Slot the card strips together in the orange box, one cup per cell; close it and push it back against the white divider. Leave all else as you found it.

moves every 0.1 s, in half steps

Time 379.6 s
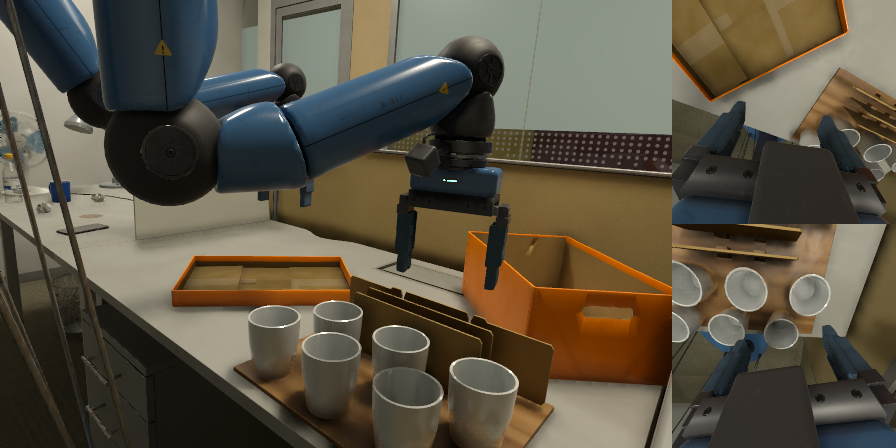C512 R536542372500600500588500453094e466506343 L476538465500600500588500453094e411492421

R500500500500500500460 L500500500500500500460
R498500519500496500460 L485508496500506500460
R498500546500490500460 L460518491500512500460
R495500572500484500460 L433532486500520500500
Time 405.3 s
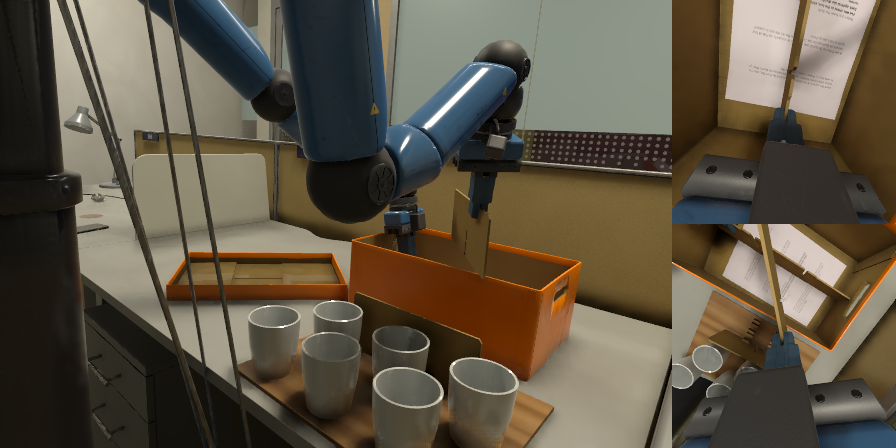C512 R563532428505597524599497490003e507512367 L547575482515598486432500426002e472485457

R529500546495560507500
R530500548497560504500
R527498542500554500500
R524498535502548499500
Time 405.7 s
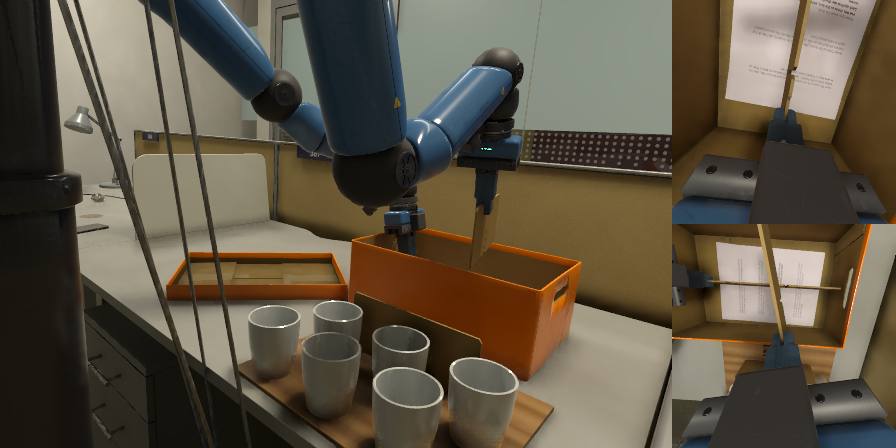C512 R570532438511598517585500448003e513509376 L547575483515598486432500426002e472485457

R515498526500536500500
R511498517500522500500
R506498508502510499500
R501500502
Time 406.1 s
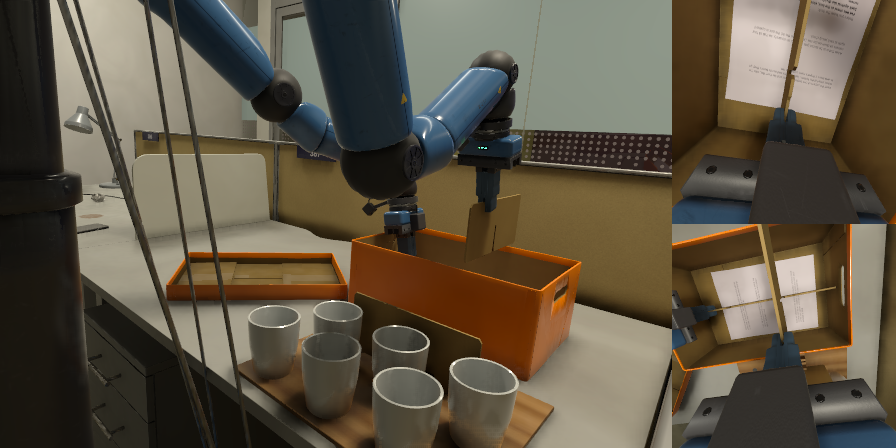C512 R572532442514598515574500432003e515508380 L547575483515598486432500426002e472485457

hold
hold
R500514500
R503528501
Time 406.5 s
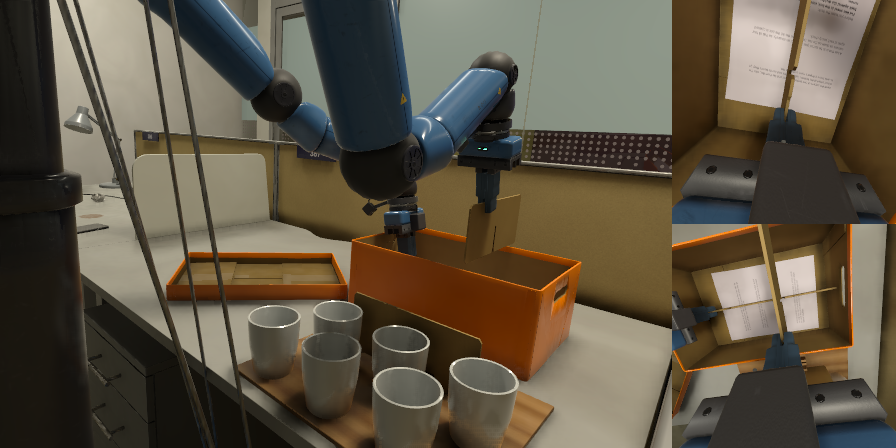C512 R572533442514598515574500432003e515508379 L547575482515598486432500426002e472485457

R503534501
R500536500
R499542498500500500500
R499546498
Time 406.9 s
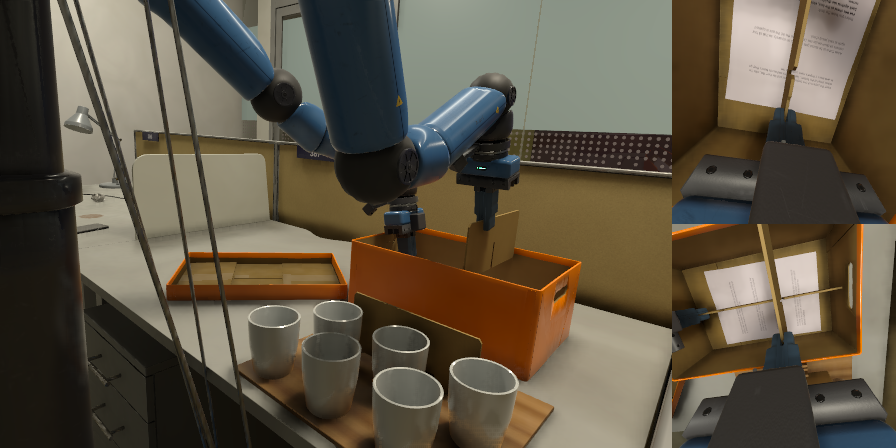C512 R572542442514598515574500432003e513509377 L547575482515598486432500426002e472485457

R500542500
R500534500
R498534501
R498540501
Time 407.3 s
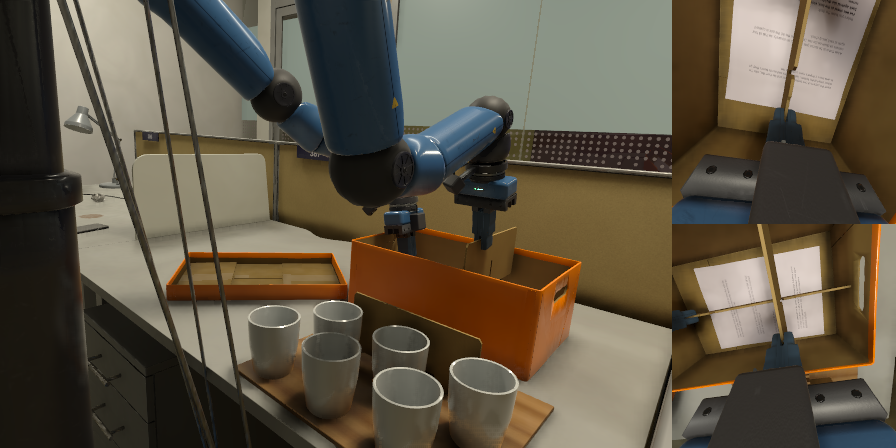C512 R572551443514598515574500432003e512510376 L547575482515598486432500426002e472485457

R499548498
R499554498
R500556500
R500556500
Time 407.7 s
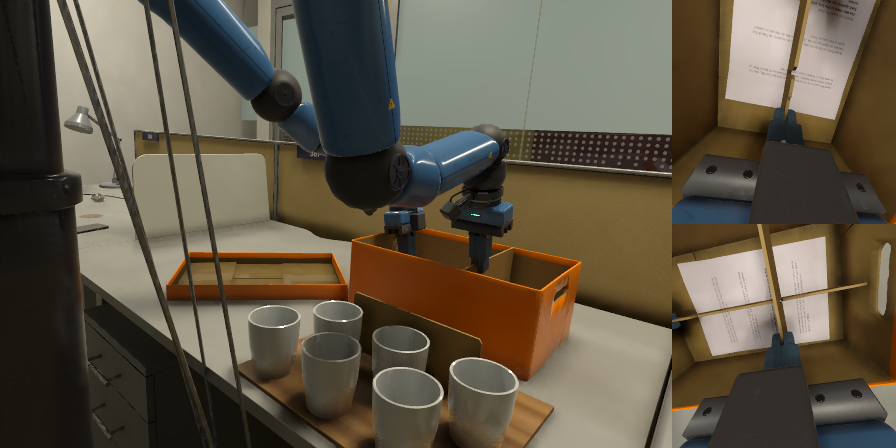C512 R572563442514598515574500432003e511510374 L547575482515598486432500426002e472485457

R500550500
R500544500
R500532500
R500522500500500500520 L500500500500500500520
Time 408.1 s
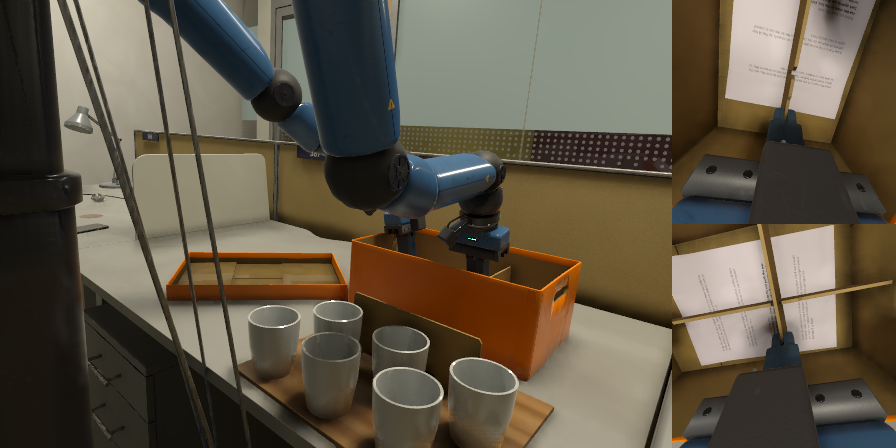C512 R572573442514598515574500432003e511510374 L547575482515598486432500426002e472485457

hold
hold
L500498500
hold
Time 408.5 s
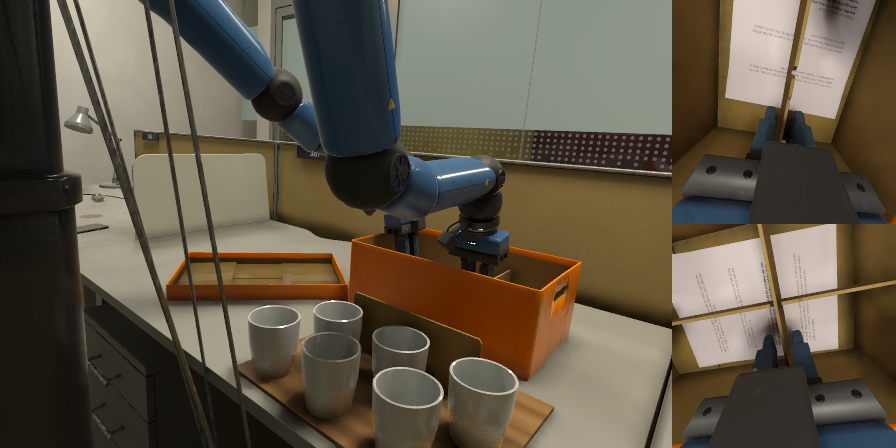C512 R573574443514598515574500432023e511510375 L547575483515598486432500426022e472485457

hold
hold
hold
R499472498 L500470500
R499444498 L500436500
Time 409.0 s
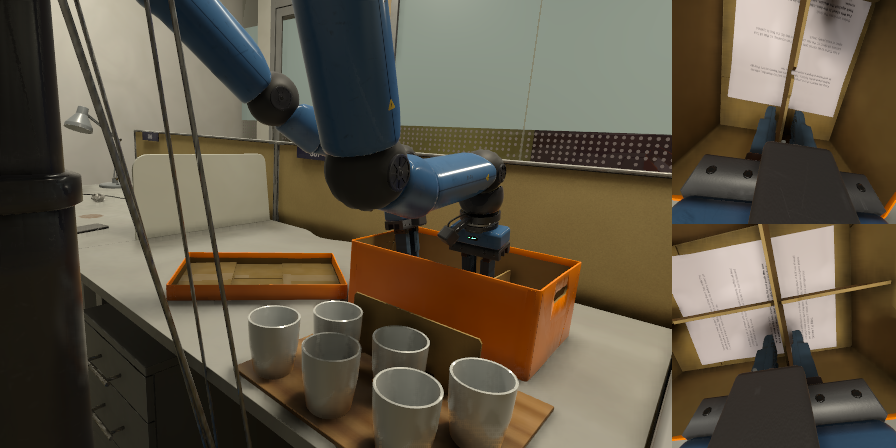C512 R573570442514598515574500432023e510510374 L547570483515598486432500426022e471487457

R499420494 L497410499
R497414479498500501500 L496398493
R496436446495500504500 L490410471501500502500
R496468415495500507500 L481436443502500504500
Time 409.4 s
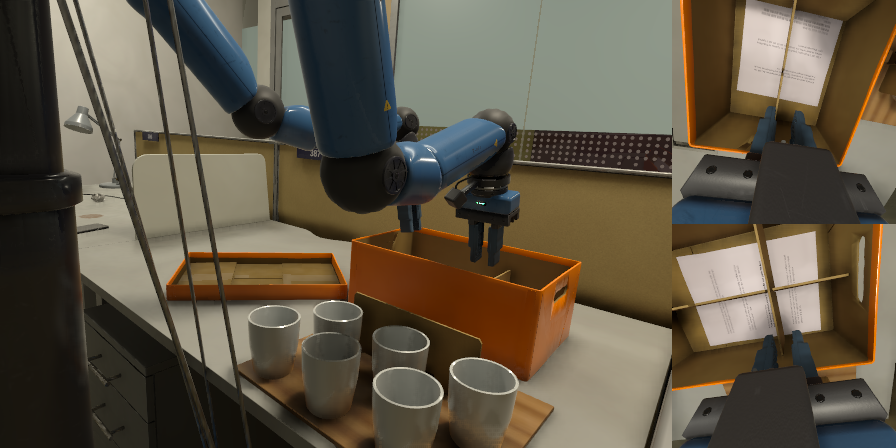C512 R572554434512598513574500433023e510511372 L545551479515598487432500426022e465493453

R496486400493500508500 L470466417505500506500
R495494394492500506500 L465486401506502508500
R493498394492500506500 L463496393506502508500
R494498396492500506500 L462500394505500506500
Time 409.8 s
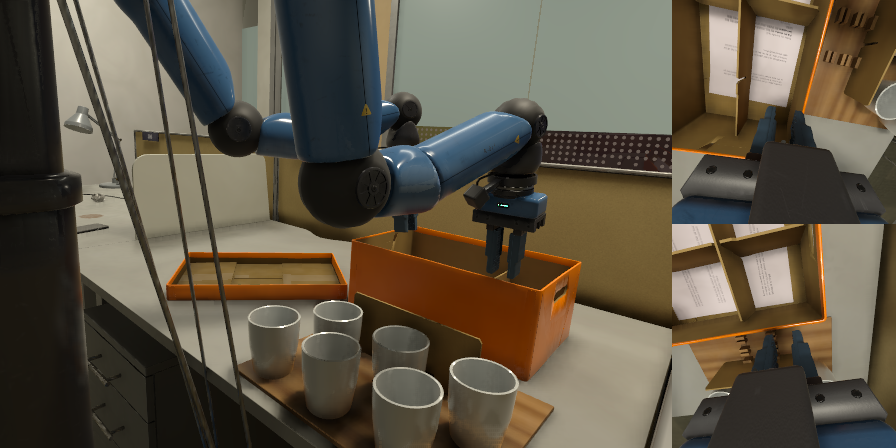C512 R571553411507599509574500433023e504513363 L538548457510599492432501427022e458502441

R494496396492500506500 L463502396505500506500
R494496396492500506500 L463502398506502508500
R495498398490500507500 L463500398506502508500
R494498401490500507500 L463502398505502506500
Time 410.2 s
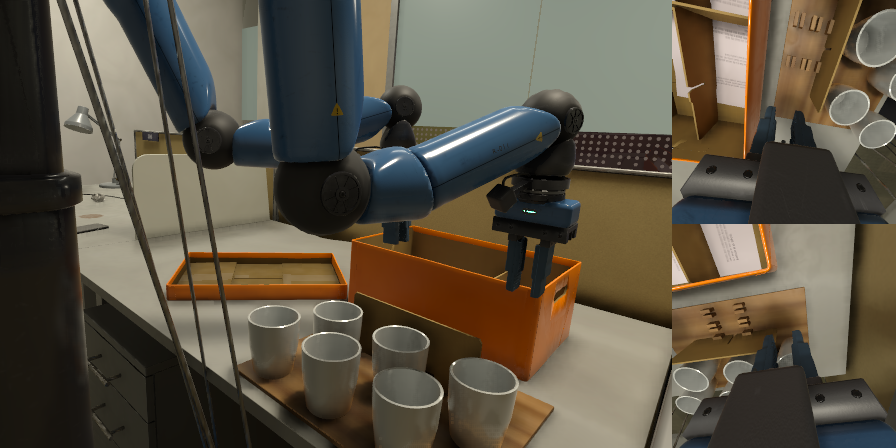C512 R570552389502600503574500433023e499514357 L530548434504600497431501427022e450506431

R496498419494500505500 L464514399505500506500
R498498441495502504500 L466528408504500507500
R499498470 L476538438503500505500
R500500491 L490544469
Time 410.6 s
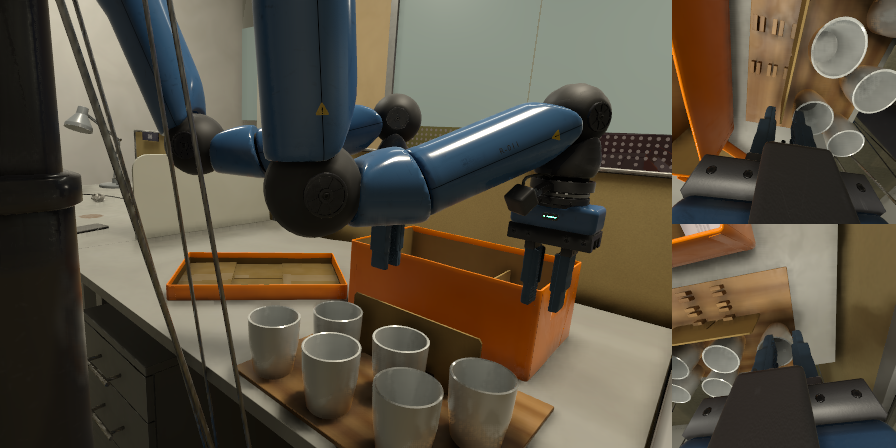C512 R570552378500600501573501432023e496514356 L524555417500600500431501427022e446508424

L497530490
L499510498
hold
hold
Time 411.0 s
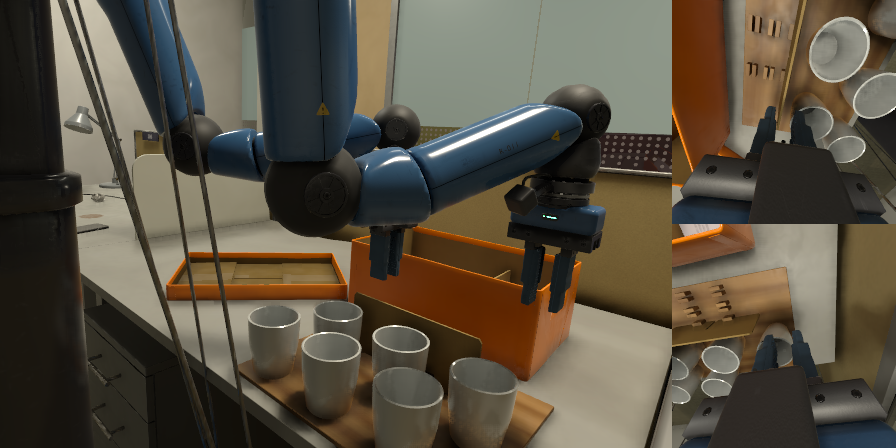C512 R570552378500600500573500432023e496514356 L524557416500600500431500427022e445509424

hold
hold
L500520500500502500500
L502544499
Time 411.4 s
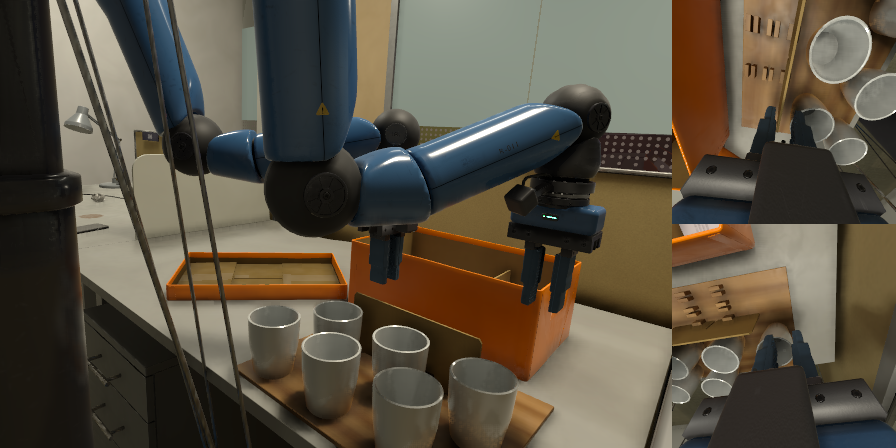C512 R570552378500600500573500432023e496514356 L524561416500600500431500428022e445509424

L502554499
L502552499500500500500
L500546500
L500538500500500500478
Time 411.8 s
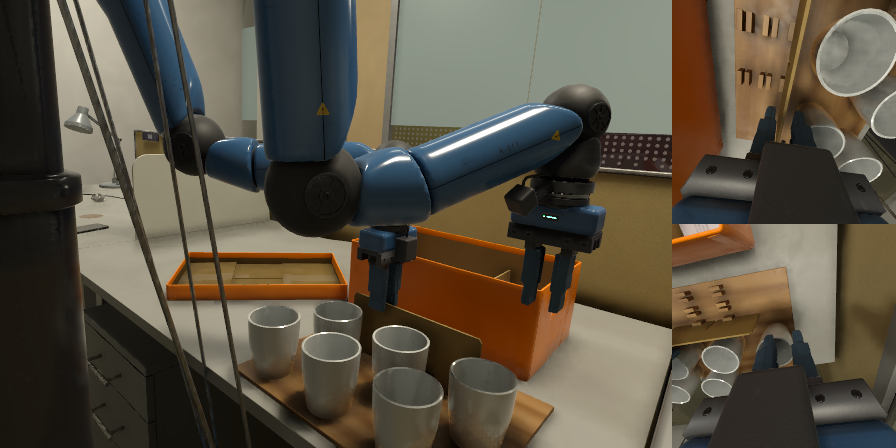C512 R570552378500600500573500432023e496514356 L524572416500600500431500428022e445509424

L500522500
L500506500
hold
hold
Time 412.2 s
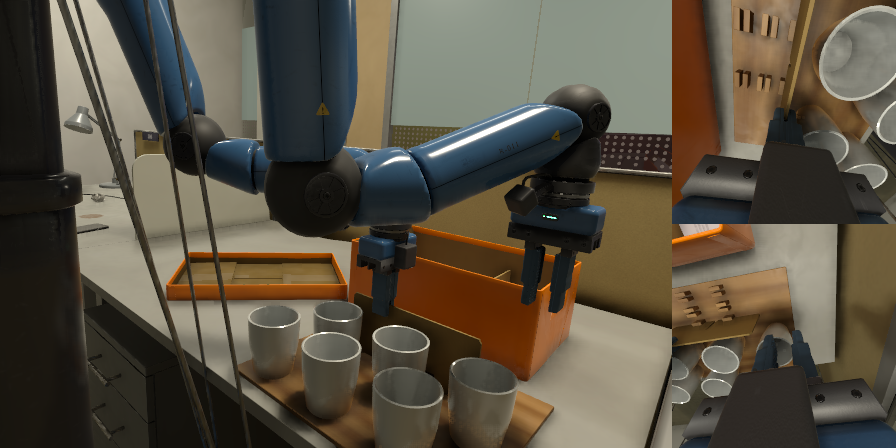C512 R570552378500600500573500432023e496514356 L524574416500600500431500428002e445509424

hold
L500496500
L500472500
L500444500
L500420500
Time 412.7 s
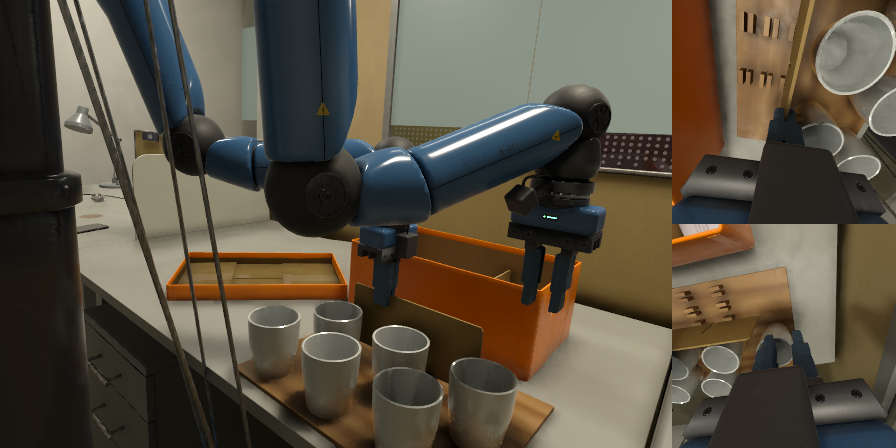C512 R570552378500600500573500432023e496514356 L525567416500600500431500428002e445509424

L498404501
L503398505500494500500
L509404514500484500500
L518424531499470498500
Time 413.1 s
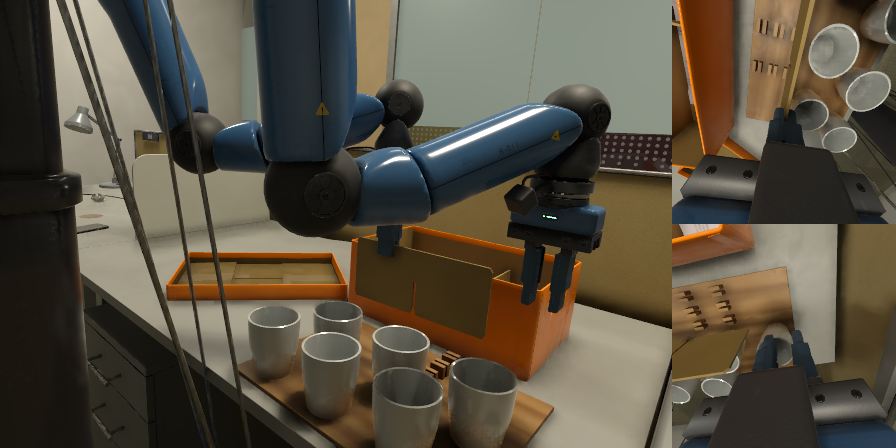C512 R570552378500600500573500432023e496514356 L525546418501600500435500424002e448508424

R500500500500500500540 L525446546500456496500
R497502499499508498540 L531462554500448496500
R492502497499518494540 L532470556498444496500
R488504495500530491540 L531476558498442496500
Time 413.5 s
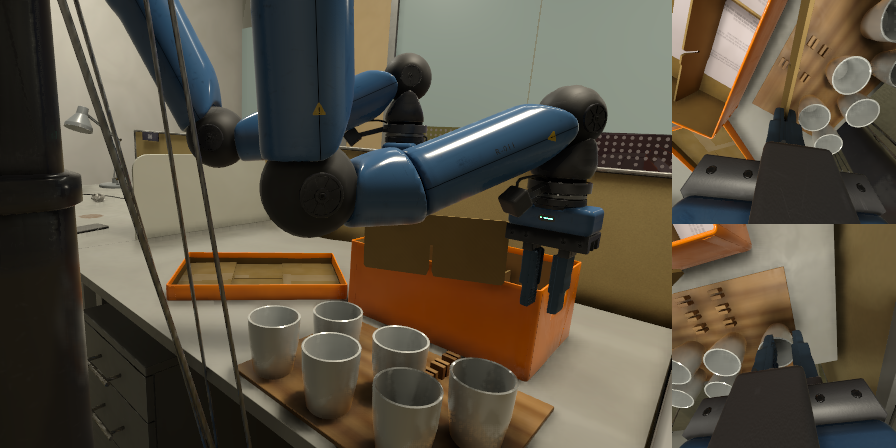C512 R569552378502600500569499427023e495515355 L531536429504600500468501405002e454505428

R485508492501542488540 L529480559499442498500
R481510489500550487540 L528484558498444501500
R479510488499554485540 L530488557499444503500
R479510488501554484532 L531492558498442505500
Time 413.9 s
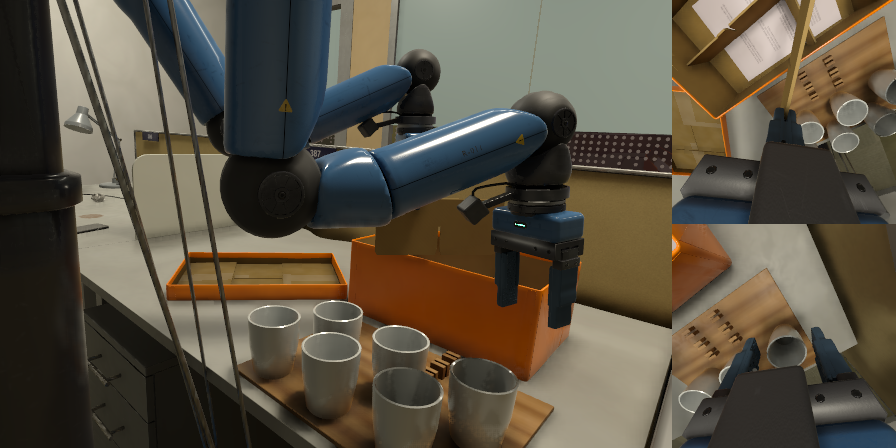C512 R565554376511599497538493408075e485514352 L538533442503600500512500401002e461501433

R479510488501554484500 L528494558498442505500
R480510487501556484500 L528498558500442504500
R479510488501556484500 L530500557501444502500
R478508486499556485500 L527500551502450499500
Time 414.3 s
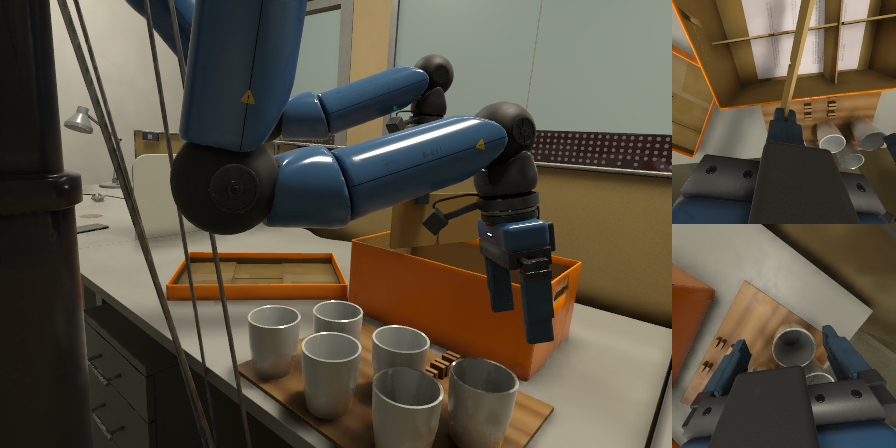C512 R561557373521597491495492400094e476513347 L544532455499600500553500415002e469494439

R478508486499556485500 L523500542501458497500
R478510486501556484500 L515500531499470498500
R478510486502554486500 L510500520500480500500
R479508488500548487500 L504500509500490500500
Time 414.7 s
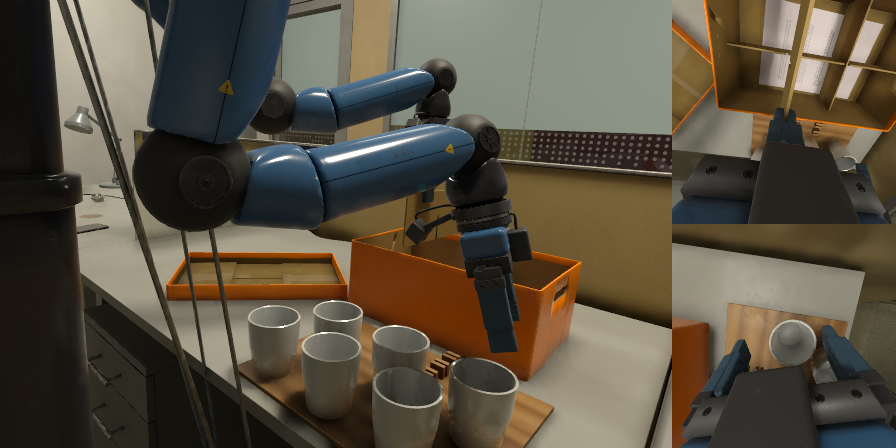C512 R556559370527595481454495411094e471511342 L548533462500600500573500431002e472491443

R481506489501542488500
R488506493501532493500 L500500500
R491504495500520496500
R496502497500510496500
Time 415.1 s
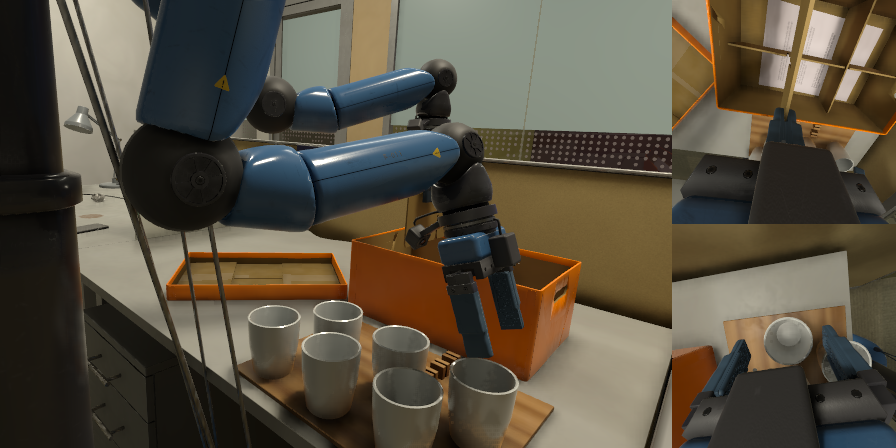C512 R553560368527593475433499425094e470511340 L548533463500600500573500432002e472491443

hold
hold
L499514498
L497528499
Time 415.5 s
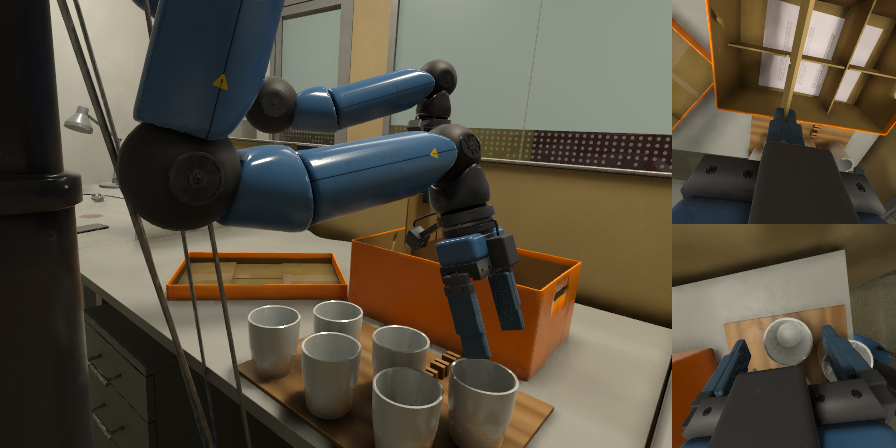C512 R553560368528593474432500426094e469510340 L548534463500600500573500432002e472491443

L498534501
L498536501502498499500
L500544500
L500548500500500500500
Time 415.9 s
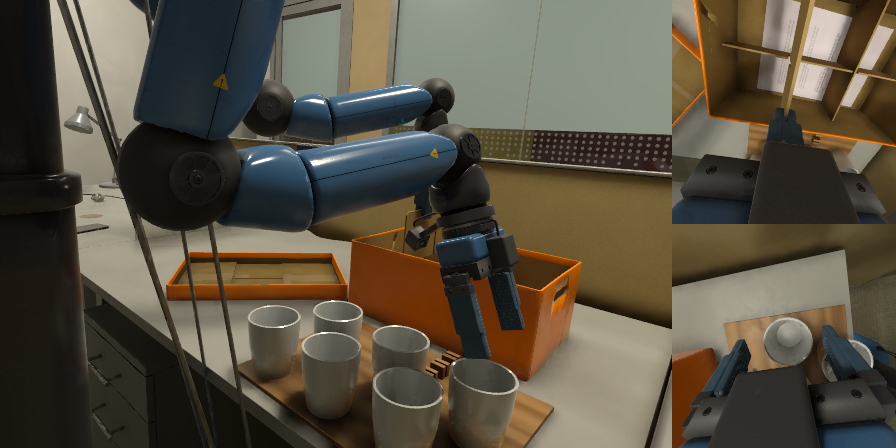C512 R553560368528593475432500426094e469510340 L548543463500600500574500433002e471492442

L500540500
L500532500
L500534500
L500540500
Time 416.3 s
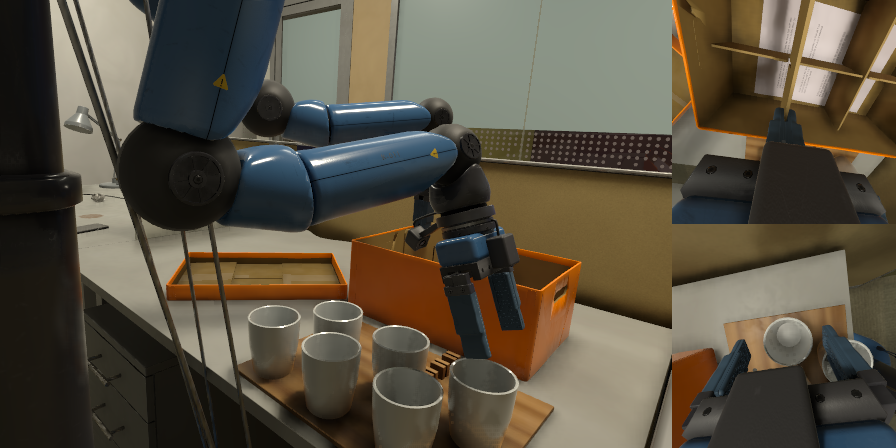C512 R553560368528593475432500426094e469510340 L548552463500600500574500432002e471492442

L500548500
L500554500
L500556500
L500556500
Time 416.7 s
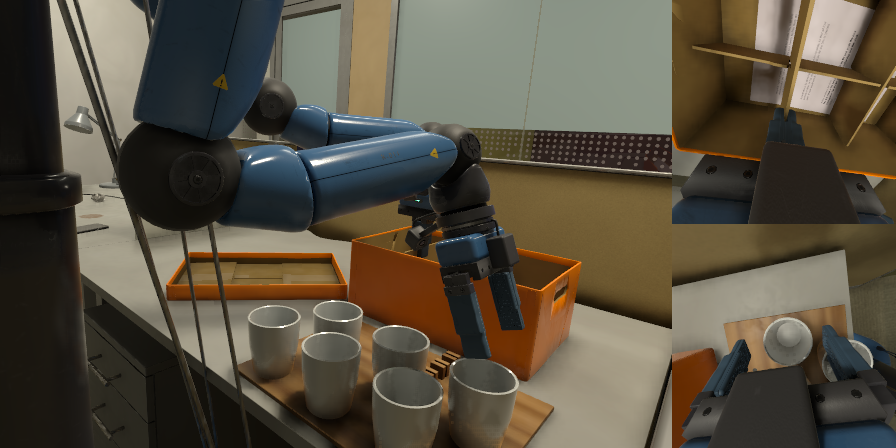C512 R553560368528593475432500426094e469510340 L548563463500600500574500432002e472491443

L500552500
L500544500
L500532500
L497522499500500500520
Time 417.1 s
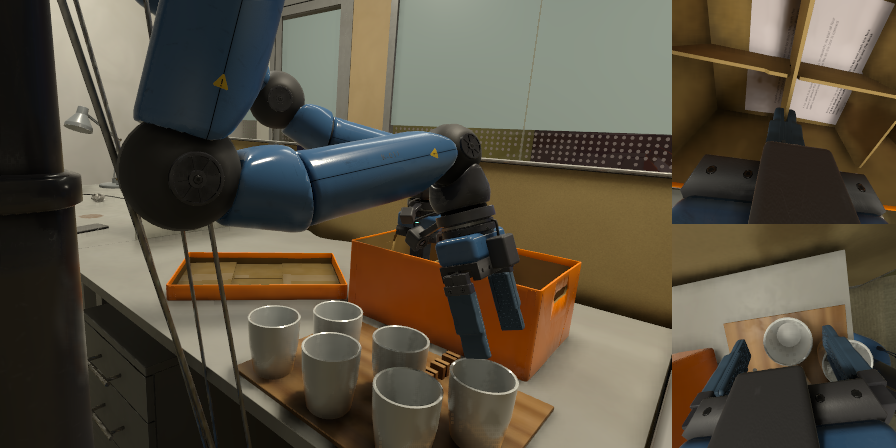C512 R553560368528593475432500426094e469510340 L548573463500600500574500432002e475488443

L500510500
hold
hold
hold
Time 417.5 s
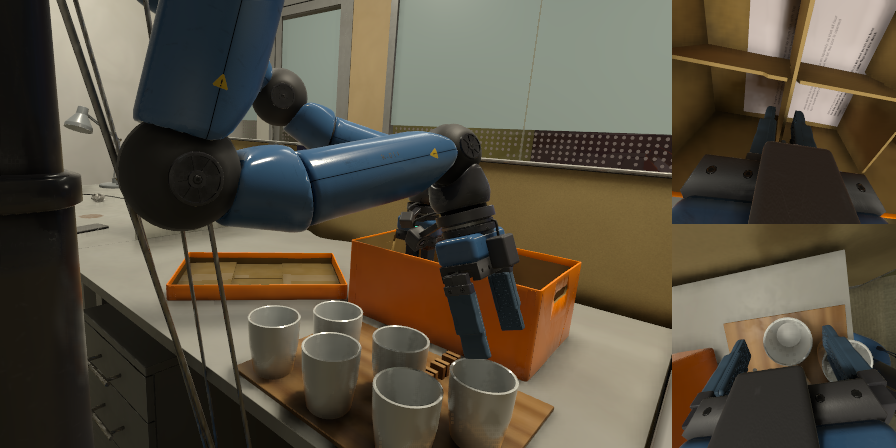C512 R553560368528593475432500426094e469510340 L548575463500600500574500432022e476487444

hold
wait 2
R499520498
R499542498
R499552498501500502500
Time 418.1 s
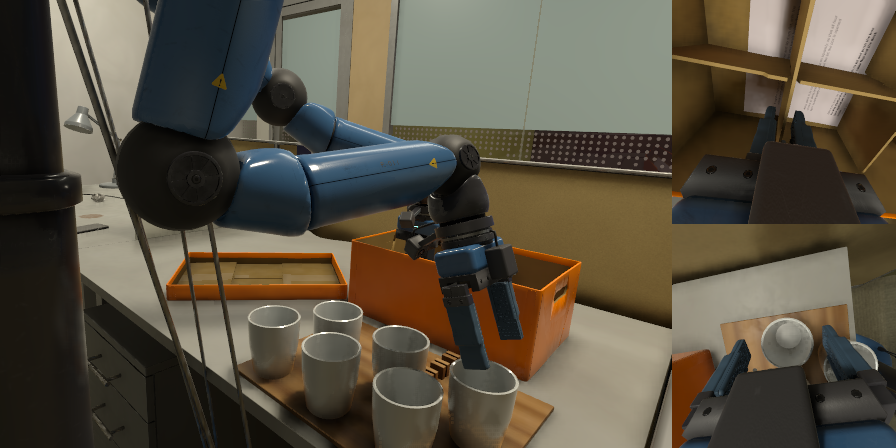C512 R553565368528593474432500426094e469510340 L548575463500600500574500432022e476487444

R499554498
R500548500
R500538500500500500460
R500522500500500500460
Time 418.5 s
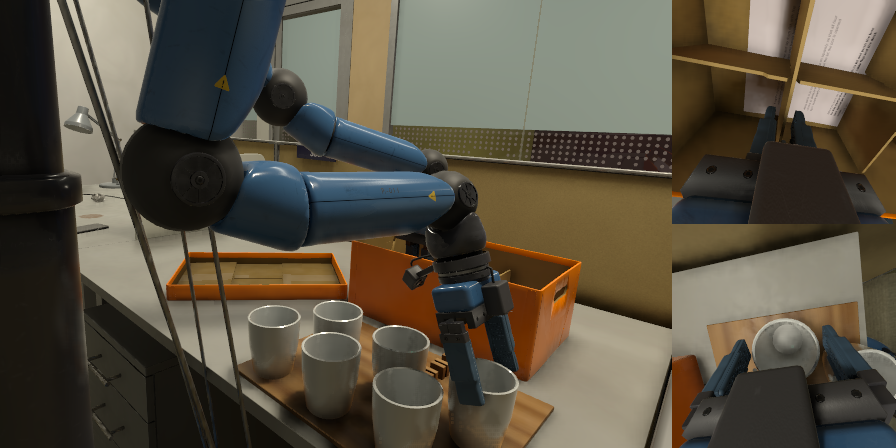C512 R553575368527593475432500426094e470511340 L548575463500600500574500432022e476487444

R500506500500500500460
hold
hold
R500498500500500500460
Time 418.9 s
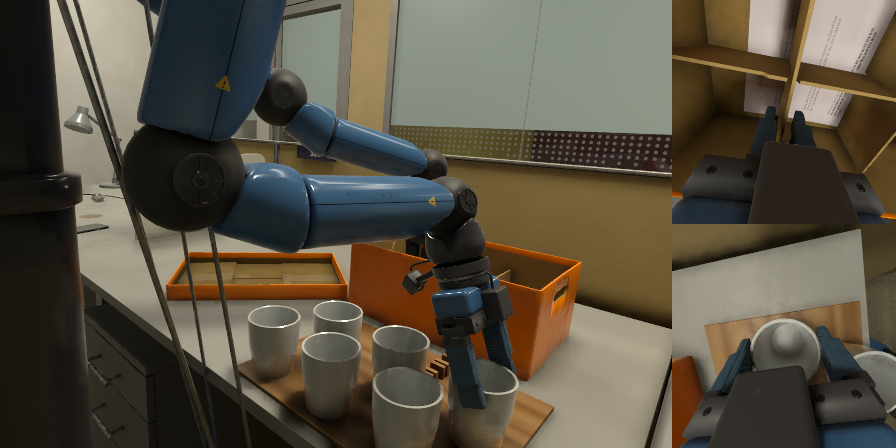C512 R553576368527593475432500426082e470511340 L548575463500600500574500432022e476487444

R500494500500500500490 L500494500
R500470500500500500490 L500472500
R497442499500500500490 L498444501
R497414499 L494420501502498499500
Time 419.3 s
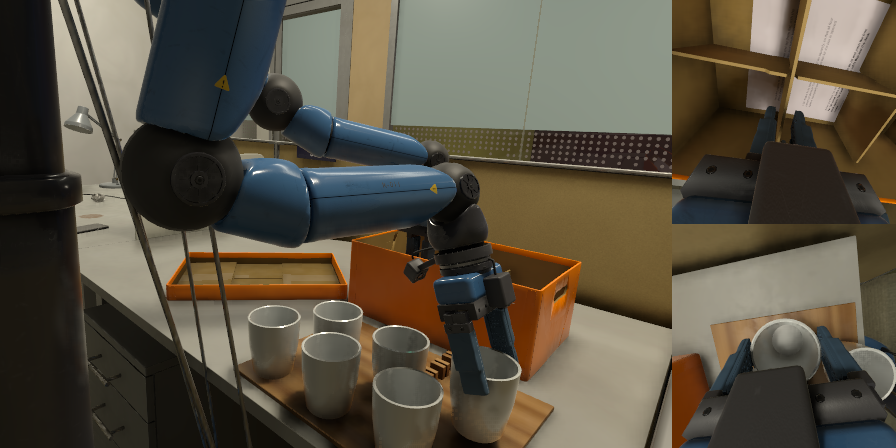C512 R553570368527593475433500426081e469510340 L548568463500600500574500432022e473490443

R500398500 L485410505503494501500
R502394504 L460432519507480501500
R507396510499496498500 L436464533512468501500
R522408532499488498500 L421486539512462503500
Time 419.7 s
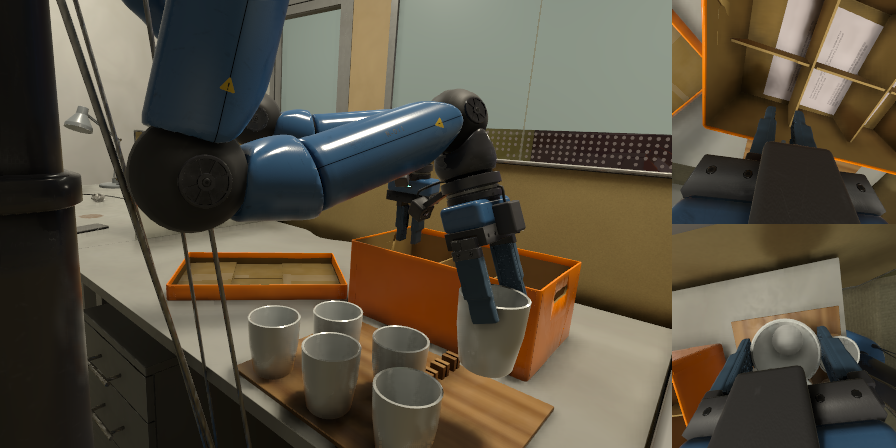C512 R554547369528593475434500425081e472511341 L540554466500600505582503443022e463498442

R536426556500480500500 L418494542514458502500
R548452575500474500500 L416496543514456502500
R556476586500470500500 L418496542515458504500
R560492591500468500500 L418496542515460504500
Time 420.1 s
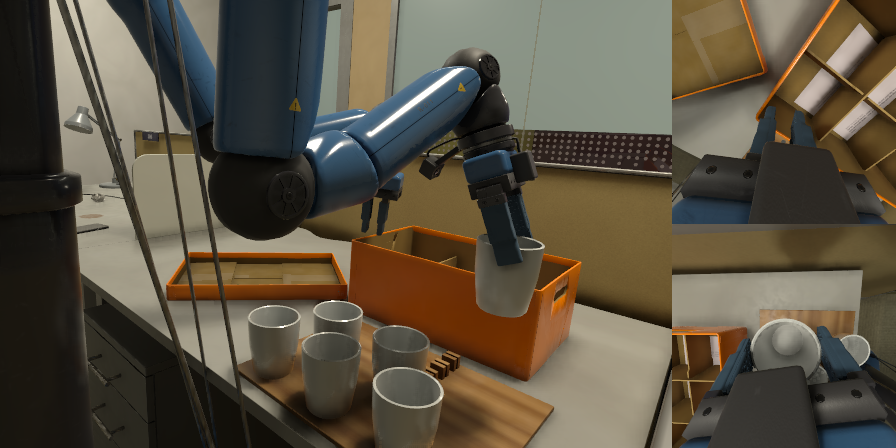C512 R563536384532593481449500414081e487514350 L521553475495599515596509473022e450506440

R560498591500466500500 L417496540514460502500
R558498592500466500500 L416496539516458501500
R556498593502468499500 L416496539516458501500
R555498591502468499500 L415494539515460504500
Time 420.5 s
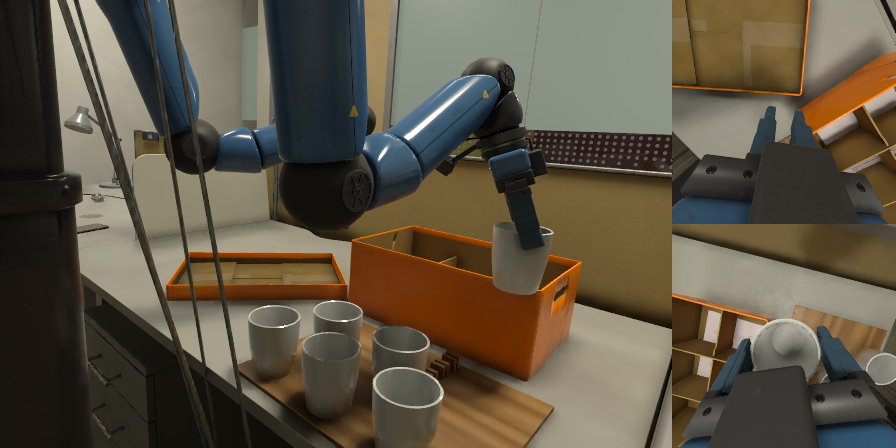C512 R576536404536593489472499404081e501514362 L503552484488596524599511505022e438510438

R556498593502466499500 L416494539515460504500
R558498592502466499500 L416494539514458502500
R558498592502466499500 L416494539514458502500
R558498592500466500500 L416494539514460502500
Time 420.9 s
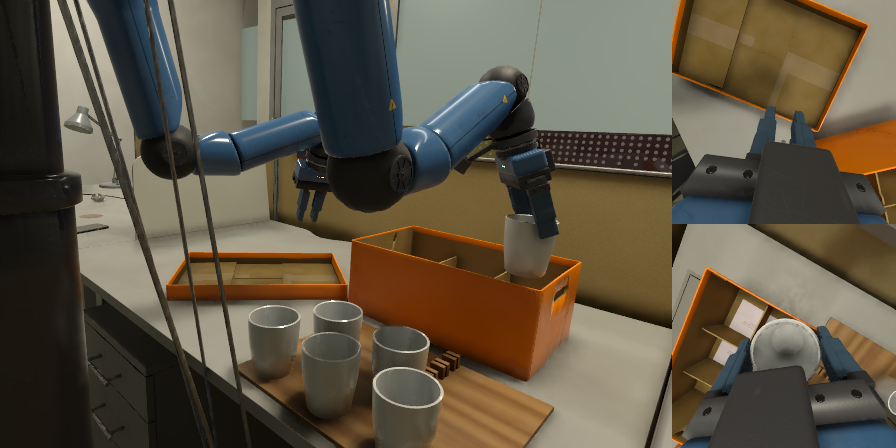C512 R589536425537593499497500400081e513510374 L484550492478593528592510537022e429513437

R555498591500468500500 L416494539514460502500
R555498589502468499500 L416494537517458503500
R553498585502468499500 L417494536517460503500
R543498570502474499500 L419494535514462502500
